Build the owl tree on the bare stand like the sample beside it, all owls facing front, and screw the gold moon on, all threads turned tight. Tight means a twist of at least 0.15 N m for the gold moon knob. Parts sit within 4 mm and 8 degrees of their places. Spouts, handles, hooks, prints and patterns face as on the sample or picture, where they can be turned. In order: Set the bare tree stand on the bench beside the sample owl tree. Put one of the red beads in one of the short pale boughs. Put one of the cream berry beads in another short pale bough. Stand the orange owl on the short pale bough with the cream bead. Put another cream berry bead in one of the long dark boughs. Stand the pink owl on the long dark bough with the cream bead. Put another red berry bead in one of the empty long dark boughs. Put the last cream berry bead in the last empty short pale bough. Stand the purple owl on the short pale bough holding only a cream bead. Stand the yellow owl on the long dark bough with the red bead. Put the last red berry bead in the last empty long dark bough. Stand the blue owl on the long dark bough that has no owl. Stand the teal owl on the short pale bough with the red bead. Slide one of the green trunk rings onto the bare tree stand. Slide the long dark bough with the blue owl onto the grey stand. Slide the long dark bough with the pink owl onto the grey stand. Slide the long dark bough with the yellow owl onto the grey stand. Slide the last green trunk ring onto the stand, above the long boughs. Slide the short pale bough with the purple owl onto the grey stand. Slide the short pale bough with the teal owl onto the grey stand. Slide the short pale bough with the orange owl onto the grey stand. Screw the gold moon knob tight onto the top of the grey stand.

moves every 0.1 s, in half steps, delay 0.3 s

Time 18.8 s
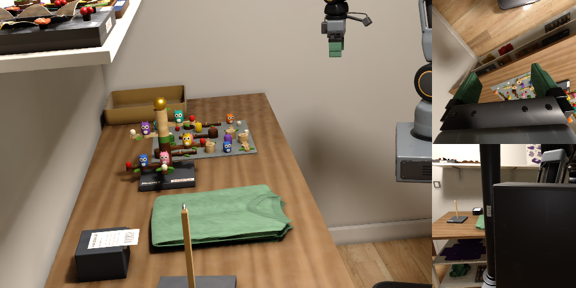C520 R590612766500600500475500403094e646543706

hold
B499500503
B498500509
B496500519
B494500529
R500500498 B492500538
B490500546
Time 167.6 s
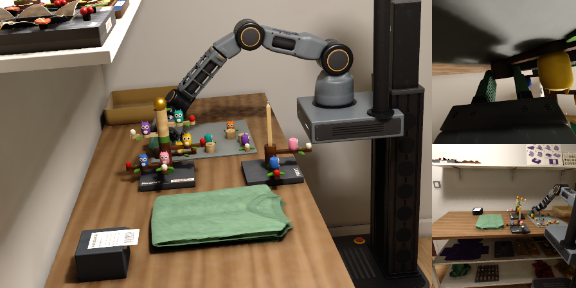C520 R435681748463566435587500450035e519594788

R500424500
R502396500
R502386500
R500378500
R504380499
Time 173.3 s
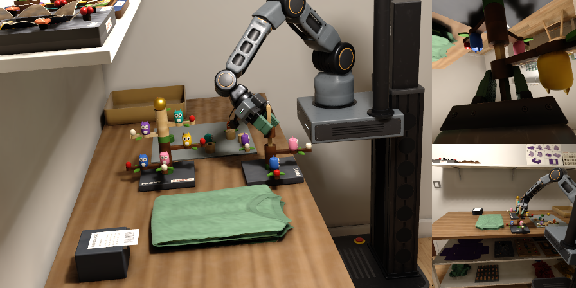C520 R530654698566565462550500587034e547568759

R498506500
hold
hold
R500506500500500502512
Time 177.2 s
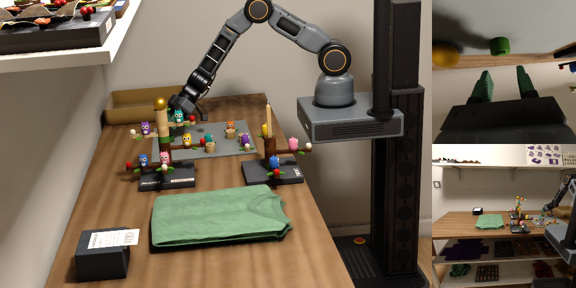C520 R441671788437569465549500413046e530574801

hold
R498528498
R493552497
R493554497
R500536498500500500479
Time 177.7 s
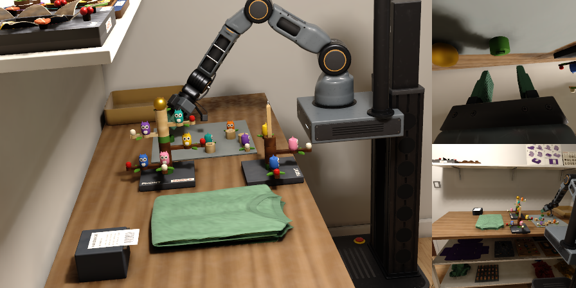C520 R441674788436569465549500413046e528576801

R502520500
R500508500
hold
hold
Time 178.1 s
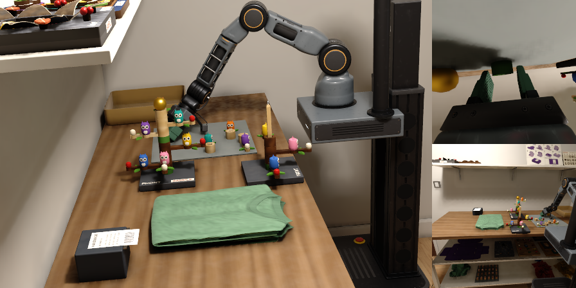C520 R440682788437569464549500413041e525582802

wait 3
R512468490
R528436477500498500500
R553426454500488500500
R572432436500478500500
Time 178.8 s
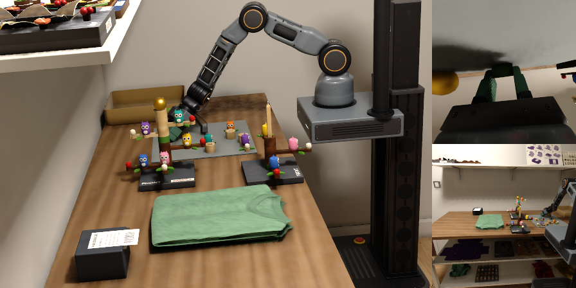C520 R440682787437569465549500413034e526579801

R582438426500472500500
R588440423500468500500
R589440421500464498500
R589442421500460498500
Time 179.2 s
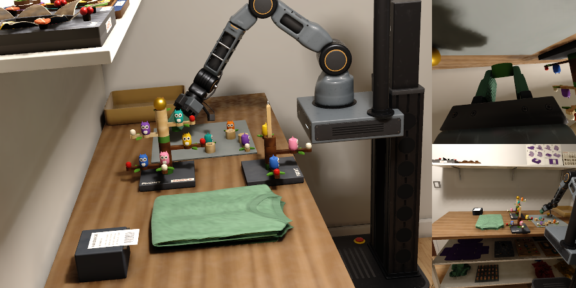C520 R453666777440569458558500418034e538564796

R591442420500456500500
R591442420500454500500
R589444419500454498500
R588446415500454498500
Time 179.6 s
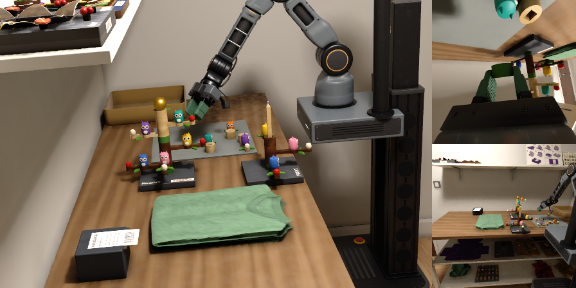C520 R472653760454569444578500437034e552553792

R585448409500452498500
R582448406498452498500
R578452406498456498500
R578452406500458500500
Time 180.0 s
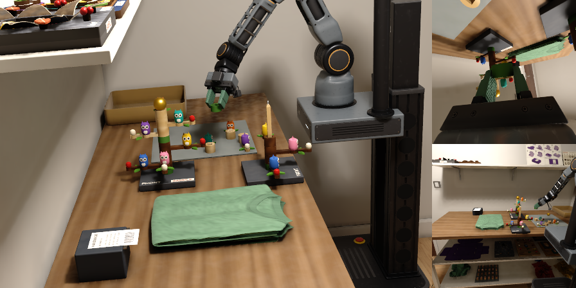C520 R492641742475569432594500466034e565548789

R578452404500458500500
R578452404500460498500
R576452405498466498500
R573456409498470500500
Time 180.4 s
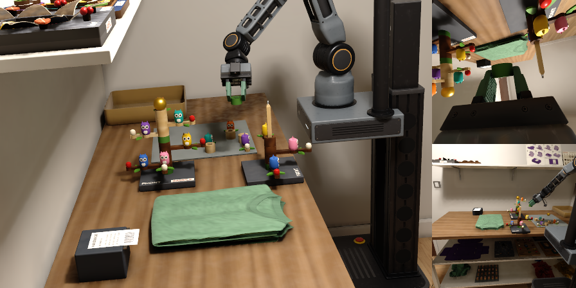C520 R509630721498569428600500498034e572546786

R558476428500478500500
R536498453500486500500
R516504477
R505500493
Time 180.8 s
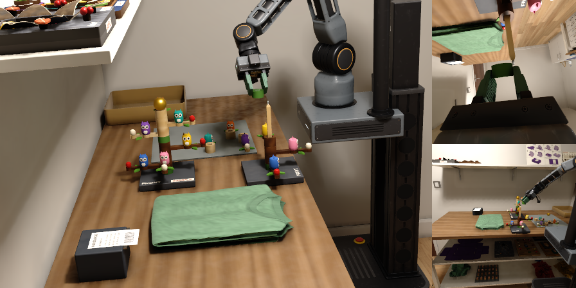C520 R525621702516569430597500522034e576545782

hold
R500500500
hold
hold
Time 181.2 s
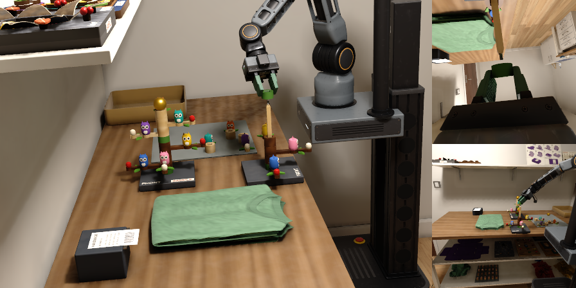C520 R528621697519569430596500526034e575546781

hold
R500510502498500498500
R500520502496500499500
R500526502496500499500
R500524502
R500524500
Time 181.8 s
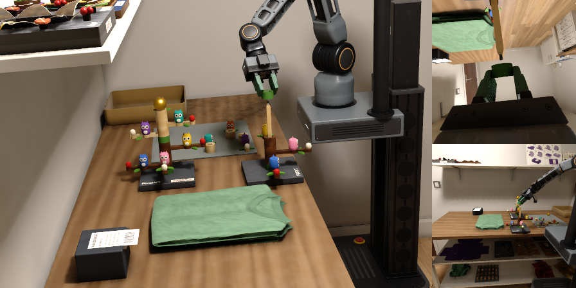C520 R529623698519568429596500526034e574546780

R500524500
R500524500
R500524502
R498518502
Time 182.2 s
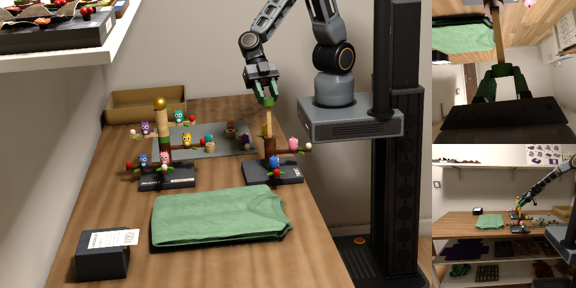C520 R529629698520567428596500526034e572547778

R498510502
hold
R500502502
hold
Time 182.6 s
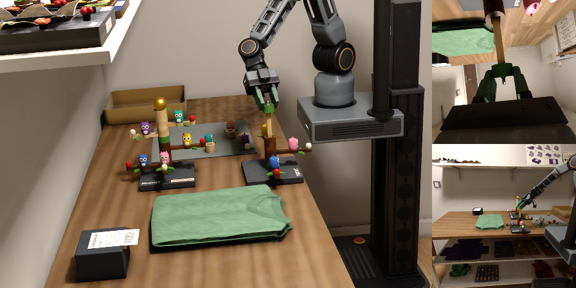C520 R529632697520567428596500526034e570548777

hold
R500522502
R500544502
R498560502
R498566502
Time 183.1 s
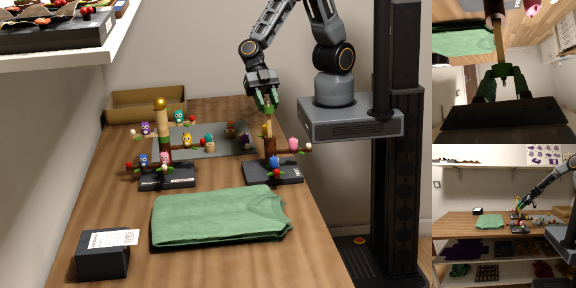C520 R529633697520567428596500526034e569548776

R500560502
R500546502
R500532502
R498522500
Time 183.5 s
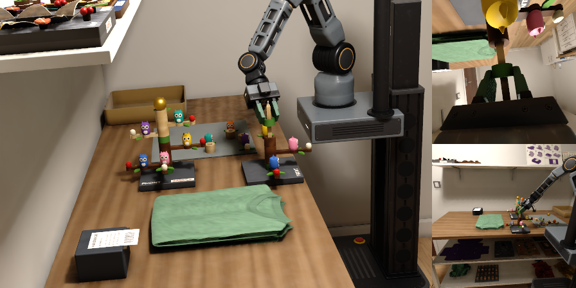C520 R529647698520567429596500527034e563552771

R498512500
hold
hold
R500504500500500500512
